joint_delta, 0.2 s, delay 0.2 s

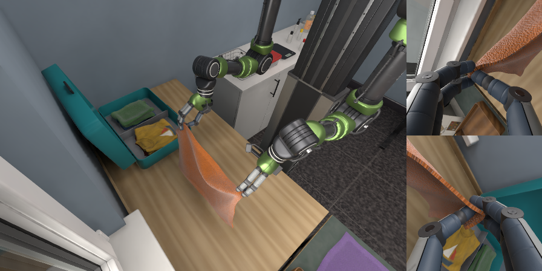R joints -5 -9 122 13 -100 25, 516 -165 334, 76 0 -65, 60 -38 71, 0, tips 0 -5 144, 12 2 147, -12 2 146. L joints -5 -9 122 13 -99 24, 516 168 334, 77 0 -64, -60 -37 -71, 0, tips 0 4 142, 12 -7 144, -12 -5 145. Torso joints 844. Base. Camera 805 310 942, -41 -49 -77, -79 61 3

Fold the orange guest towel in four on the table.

R510487434504555478500t500531478i500473482m500474484 L510487434504554478500t500476484i500519490m500520489 B500500500
